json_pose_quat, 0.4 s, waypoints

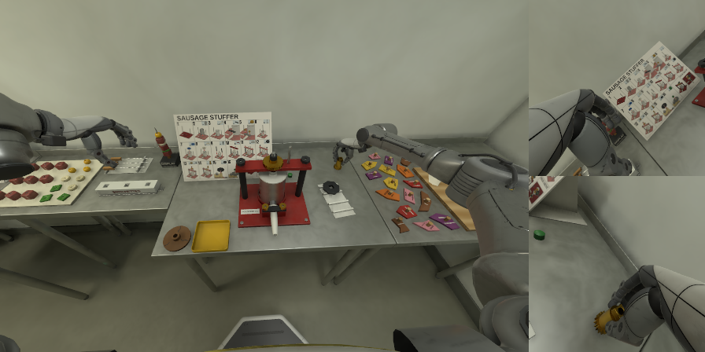R 780 -411 54, 0 0 -100, 86 50 0, 19, tips 15 32 134, 26 66 136, 7 68 136, -11 44 62. L 559 378 314, 17 -5 -98, -95 26 -17, 60, tips 12 -13 134, 25 -89 135, 7 -89 136, -11 -90 132. Base. Head -3 46. Camera 137 -4 637, 69 -4 -72, -5 -100 0
{"right": {"position": [0.780, -0.411, 0.054], "rotation": [0.002, -0.498, -0.867, 0.000], "gripper": 0.019, "thumb": [0.015, 0.032, 0.134], "index": [0.026, 0.066, 0.136], "middle": [0.007, 0.068, 0.136], "ring": [-0.011, 0.044, 0.062]}, "left": {"position": [0.559, 0.378, 0.314], "rotation": [0.052, -0.605, 0.791, -0.069], "gripper": 0.060, "thumb": [0.012, -0.013, 0.134], "index": [0.025, -0.089, 0.135], "middle": [0.007, -0.089, 0.136], "ring": [-0.011, -0.090, 0.132]}, "base": [0.000, 0.000, 0.000], "head": [-0.054, 0.803]}

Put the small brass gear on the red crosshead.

{"right": {"position": [0.759, -0.375, 0.127], "rotation": [0.000, -0.498, -0.867, 0.000], "gripper": 0.004, "thumb": [0.016, 0.051, 0.128], "index": [0.024, 0.057, 0.133], "middle": [0.007, 0.058, 0.132], "ring": [-0.011, 0.047, 0.060]}, "left": {"position": [0.558, 0.378, 0.314], "thumb": [0.012, -0.012, 0.134], "middle": [0.007, -0.090, 0.135]}}
